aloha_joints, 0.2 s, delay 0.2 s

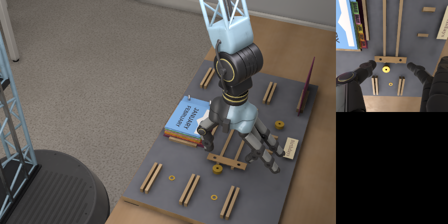R joints -3 76 -15 83 35 26 -27, 765 -97 74, 1 -1 -100, 99 -11 1, 84, tips 0 -55 176, 30 123 158, 0 52 178, -30 124 157. Torso joints 852. Camera 867 -978 1002, -21 71 -67, 96 28 -1
[-0.052, 1.330, -0.267, 1.442, 0.615, 0.445, -0.468, 0.55, 0.000, -0.055, 0.176, 0.030, 0.123, 0.158, 0.000, 0.052, 0.178, -0.030, 0.124, 0.157, 0.852]

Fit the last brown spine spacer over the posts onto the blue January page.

[-0.049, 1.348, -0.263, 1.427, 0.614, 0.440, -0.469, 0.55, 0.000, -0.054, 0.176, 0.030, 0.125, 0.157, 0.000, 0.053, 0.178, -0.030, 0.125, 0.157, 0.851]
